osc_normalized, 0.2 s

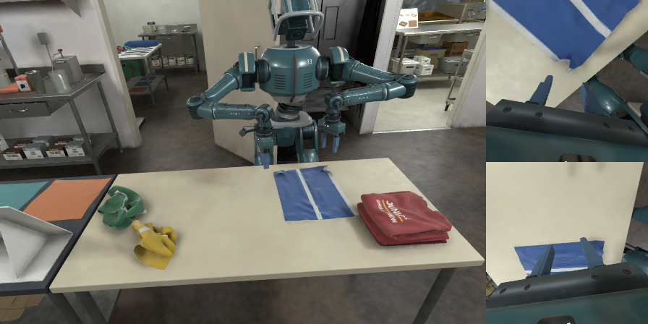R 435 -167 922, 10 0 -100, -99 -10 -9, 51. L 338 128 919, 8 0 -100, -86 -51 -7, 54. Base. Camera 1378 -263 1524, -85 1 -53, 4 100 -5

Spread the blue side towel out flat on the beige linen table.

[0.064, 0.090, -0.018, -0.002, 0.022, 0.058, 0.02, 0.005, -0.065, -0.022, -0.001, 0.021, 0.149, -0.19, 0.000, 0.000, 0.000]
